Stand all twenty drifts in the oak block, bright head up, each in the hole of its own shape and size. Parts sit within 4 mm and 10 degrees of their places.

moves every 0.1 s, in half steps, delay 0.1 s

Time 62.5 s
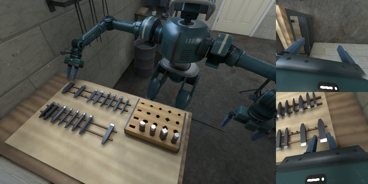C547 R398648417474571435407501537033e453600516 L612639321499600500584500446110e673600363

R500504493500500500505
R497512488
R495520489
R498526494
R499528498
R499530498
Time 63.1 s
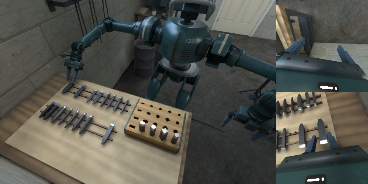C547 R398652415475571435407501537038e452602514 L612639321499600500584500446110e673600363

R500528500
R500524500
R500516500
R500510500
hold
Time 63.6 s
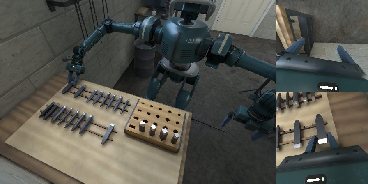C547 R398659415475571435407501537038e452604513 L612639321499600500584500446110e673600363

hold
R500500500
hold
R500500500498500501462
hold
hold
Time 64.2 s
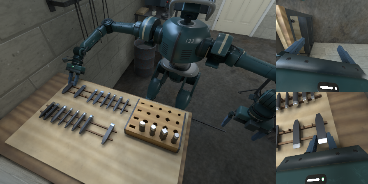C547 R398660415474571434407501538028e452604513 L612639321499600500584500446110e673600363

hold
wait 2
R500492500
R500480500
R500462500
R503450498501498502500
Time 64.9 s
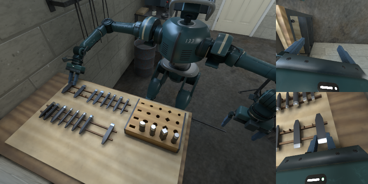C547 R398658415474571434407501538027e452604513 L612639321500600500584500446110e673600363

R517446486505488511500
R535448469507476522500
R553454457511466531500
R567456445514458539500
R577458436516452545500
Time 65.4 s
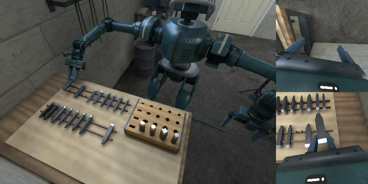C547 R404645409474571435404485522027e452602513 L612639321500600500584500446110e673600363

R584460428518446548500e483516461
R592462423522442553500e480520446
R597464419522438557500e479520430
R601468417523436559500e480518417
R604468415524432561500
